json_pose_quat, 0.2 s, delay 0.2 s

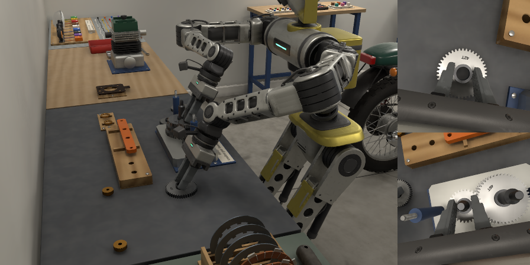R 425 32 123, 50 2 -86, 3 -100 -1, 25. L 497 242 27, 50 1 -87, 2 -100 0, 31. Base. Camera 710 1248 648, -23 -88 -42, -97 26 -1
{"right": {"position": [0.425, 0.032, 0.123], "rotation": [0.007, -0.965, -0.013, -0.261], "gripper": 0.025}, "left": {"position": [0.497, 0.242, 0.027], "rotation": [0.004, -0.966, -0.010, -0.259], "gripper": 0.031}, "base": [0.000, 0.000, 0.000]}

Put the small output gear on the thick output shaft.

{"right": {"position": [0.425, 0.032, 0.122], "rotation": [0.007, -0.965, -0.013, -0.260], "gripper": 0.036}, "left": {"gripper": 0.000}}
